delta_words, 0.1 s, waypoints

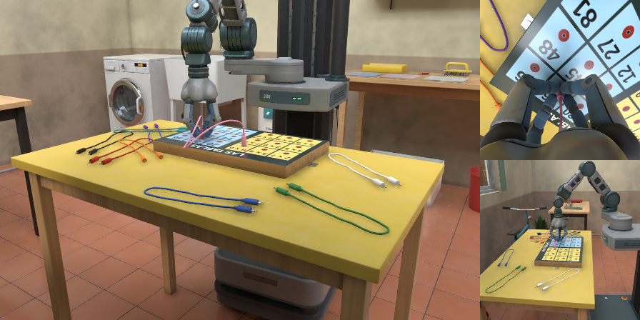R -117 294 1189, 1 100 -1, 83 -1 -55, 16, tips 0 -15 153, 14 0 153, 0 20 155, -19 0 155. Base. Camera 349, 0 31 95, 100 1 0

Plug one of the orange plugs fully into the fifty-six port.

R up 8 tipnear 1 open 11t500492504i509500504m500504502r495500502 B500500500
